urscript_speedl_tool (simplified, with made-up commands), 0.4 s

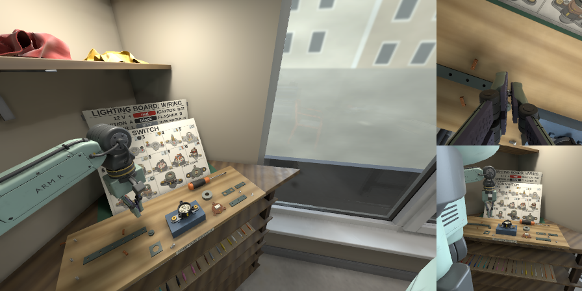R -261 396 319, 1 100 0, 57 0 82, 3. Base. Camera 484, 0 47 88, 100 0 0

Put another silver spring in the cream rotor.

speedl(in_tool([-0.181, 0.167, -0.059, 0.00, 0.01, 0.00]), a=5)
rq_move(255)
set_base([0.000, 0.000, 0.000])
